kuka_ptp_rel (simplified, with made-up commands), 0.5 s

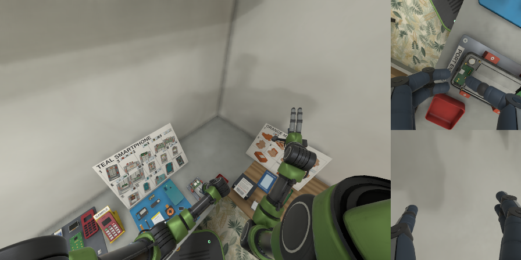R joints 40 0 138 1 -75 -19, 501 -540 1273, 87 -46 19, -3 34 94, 126, tips 0 -75 146, 12 74 147, -12 74 147. L joints -58 13 74 -29 -100 -67, 347 -141 799, -8 -12 -99, 55 82 -15, 22, tips 0 23 134, 12 -16 131, -12 -16 130. Torso joints 701. Base. Camera 112 -14 1706, 67 -9 -73, -13 -99 0

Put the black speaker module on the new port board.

R: PTP_REL {A1 0.01, A2 -0.01, A3 -0.06, A4 0.01, A5 0.06, A6 0.00}
L: PTP_REL {A1 1.56, A2 -6.55, A3 9.04, A4 13.36, A5 -10.85, A6 36.64}
L: GRIP(18.2)
L: SET_thumb({thumb_x 0.0, thumb_y -4.2, thumb_z -2.6})
